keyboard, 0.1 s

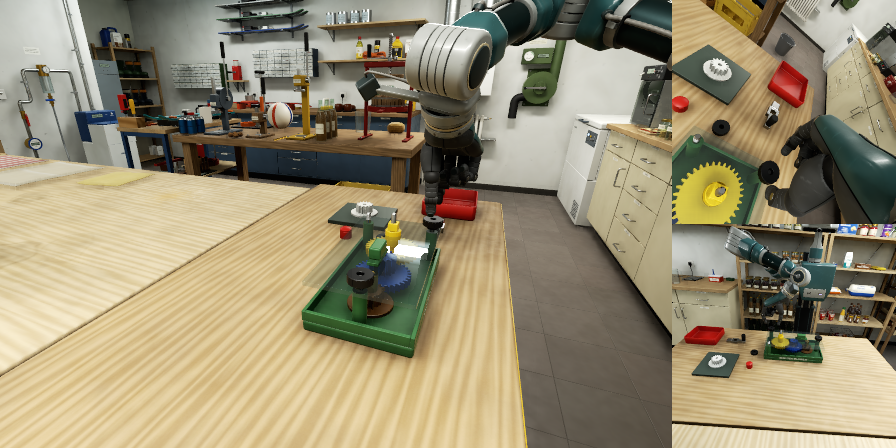R 155 173 521, 0 100 1, 45 0 89, 26, tips 15 18 124, 15 75 125, 6 44 74, -10 40 66, -21 39 60. Base. Camera 290, 0 37 93, 100 1 0

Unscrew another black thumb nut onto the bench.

> x1
